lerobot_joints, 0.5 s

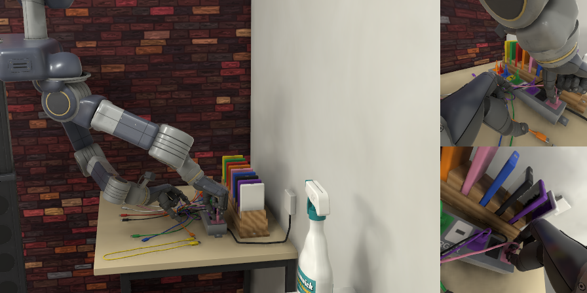R joints 31 67 -114 90 22 -77 101, 515 -146 53, 4 -10 -99, 94 -34 7, 0, tips 15 37 124, 17 53 126, 6 45 63, -11 43 57, -21 42 52. L joints -26 22 -62 72 -46 -99 146, 420 -83 65, 68 -22 -70, -55 -78 -29, 50, tips 15 -2 124, 15 -91 126, 6 -43 74, -10 -40 66, -22 -39 60. Torso joints 645. Base. Camera -72 -1752 739, 34 91 -26, 94 -35 -1
{"right_j1.pos": 30.9, "right_j2.pos": 66.9, "right_j3.pos": -113.7, "right_j4.pos": 90.0, "right_j5.pos": 22.4, "right_j6.pos": -76.8, "right_j7.pos": 100.7, "right_grip.pos": 0, "right_thumb_x.pos": 14.9, "right_thumb_y.pos": 37.4, "right_thumb_z.pos": 123.9, "right_index_x.pos": 16.7, "right_index_y.pos": 53.4, "right_index_z.pos": 125.5, "right_middle_x.pos": 6.4, "right_middle_y.pos": 45.1, "right_middle_z.pos": 63.1, "right_ring_x.pos": -10.6, "right_ring_y.pos": 42.9, "right_ring_z.pos": 56.7, "right_little_x.pos": -21.5, "right_little_y.pos": 41.9, "right_little_z.pos": 51.6, "left_j1.pos": -25.6, "left_j2.pos": 22.1, "left_j3.pos": -61.8, "left_j4.pos": 72.4, "left_j5.pos": -46.0, "left_j6.pos": -98.6, "left_j7.pos": 145.7, "left_grip.pos": 52, "left_thumb_x.pos": 15.2, "left_thumb_y.pos": -2.3, "left_thumb_z.pos": 124.4, "left_index_x.pos": 14.7, "left_index_y.pos": -91.0, "left_index_z.pos": 125.7, "left_middle_x.pos": 6.3, "left_middle_y.pos": -43.3, "left_middle_z.pos": 74.2, "left_ring_x.pos": -9.8, "left_ring_y.pos": -40.1, "left_ring_z.pos": 65.7, "left_little_x.pos": -21.5, "left_little_y.pos": -38.7, "left_little_z.pos": 59.7, "t1.pos": 644.8, "forward.pos": 0.0, "left.pos": 0.0, "turn_left.pos": 0.0}

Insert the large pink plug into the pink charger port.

{"right_j1.pos": 31.4, "right_j2.pos": 65.9, "right_j3.pos": -115.4, "right_j4.pos": 89.3, "right_j5.pos": 20.7, "right_j6.pos": -74.9, "right_j7.pos": 102.8, "right_grip.pos": 0, "right_thumb_x.pos": 18.9, "right_thumb_y.pos": 66.5, "right_thumb_z.pos": 109.8, "right_index_x.pos": 22.4, "right_index_y.pos": 23.0, "right_index_z.pos": 108.8, "right_middle_x.pos": 6.4, "right_middle_y.pos": 45.1, "right_middle_z.pos": 62.9, "right_ring_x.pos": -10.9, "right_ring_y.pos": 43.0, "right_ring_z.pos": 56.3, "right_little_x.pos": -21.4, "right_little_y.pos": 41.9, "right_little_z.pos": 50.6, "left_j1.pos": -25.5, "left_j2.pos": 22.3, "left_j3.pos": -61.7, "left_j4.pos": 72.4, "left_j5.pos": -45.8, "left_j6.pos": -98.6, "left_j7.pos": 145.5, "left_grip.pos": 52, "left_thumb_x.pos": 15.3, "left_thumb_y.pos": -2.5, "left_thumb_z.pos": 124.5, "left_index_x.pos": 14.8, "left_index_y.pos": -90.9, "left_index_z.pos": 125.8, "left_middle_x.pos": 6.3, "left_middle_y.pos": -43.3, "left_middle_z.pos": 74.4, "left_ring_x.pos": -9.9, "left_ring_y.pos": -40.1, "left_ring_z.pos": 65.4, "left_little_x.pos": -21.3, "left_little_y.pos": -38.6, "left_little_z.pos": 59.7, "t1.pos": 643.7, "forward.pos": -0.2, "left.pos": -0.2, "turn_left.pos": 0.0}
